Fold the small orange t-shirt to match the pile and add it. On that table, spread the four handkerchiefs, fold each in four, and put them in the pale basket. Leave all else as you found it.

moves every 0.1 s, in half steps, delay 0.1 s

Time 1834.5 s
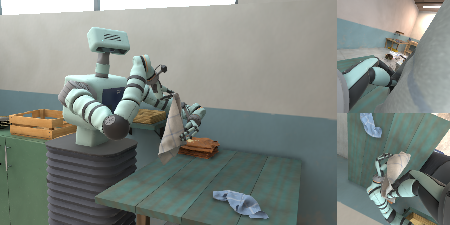C510 R505536585573515567487599492000t511533606i518541605m503543607e455558516 L516579572429548449442500581000t513468606i519458606m502458606e519569685

hold
hold
hold
hold
hold
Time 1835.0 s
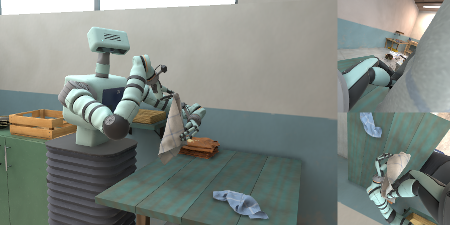C510 R505536585573515567487599492000t511533606i518541605m503543607e455558516 L516579572429548449442500581000t513468606i519458606m502458606e519569685

hold
hold
hold
hold
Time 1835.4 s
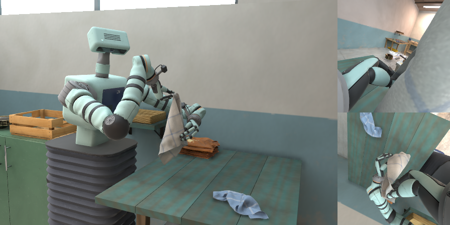C510 R505536585573515567487599492000t511533606i518541605m503543607e455558516 L516579572429548449442500581000t513468606i519458606m502458606e519569685

hold
hold
hold
hold
R495500509498498499500 L502492501501504496500
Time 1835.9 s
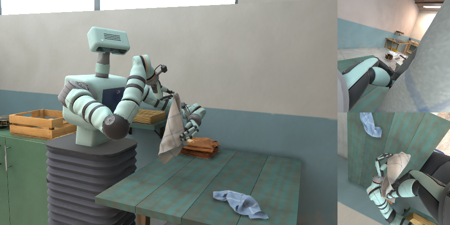C510 R505536585573515567487599492000t511533606i518541605m503543607e455558516 L516579572429548449442500581000t513468606i519458606m502458606e519569685

R492502516497496501500 L506488500504508489500
R491506524497494501500 L513484501507512483500
R488508530496492500500 L518482503509516478500
R487508534496492500500 L517480505511518477500
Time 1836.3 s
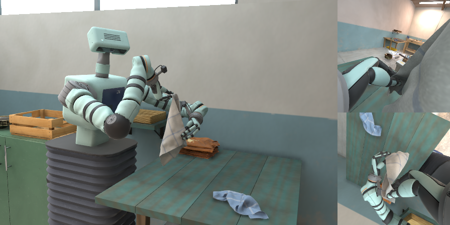C510 R503538590570517569486599489000t511533606i518541605m503543607e457557518 L518577572430557457448502586000t513468606i519458606m502458606e521564682

R488510536495492502500 L516478508511518477500
R488512536495492502500 L517478511509518476500
R489510534495494502500 L518478514509518476500
R489512534495494502500 L517476517507520477500
